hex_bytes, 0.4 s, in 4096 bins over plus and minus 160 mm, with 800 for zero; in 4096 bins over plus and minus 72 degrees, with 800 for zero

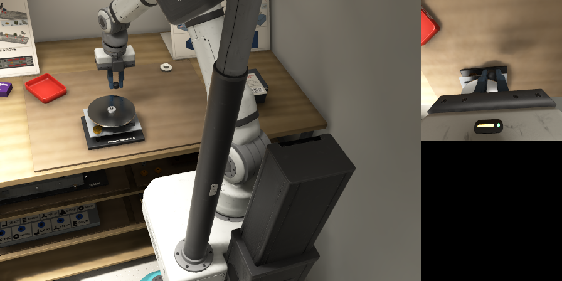R -183 864 1080, 0 100 0, 94 0 35, 19. Base. Camera 981, 9 70 71, 99 -13 0

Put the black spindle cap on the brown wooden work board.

94A876B58800800800FFF800800800
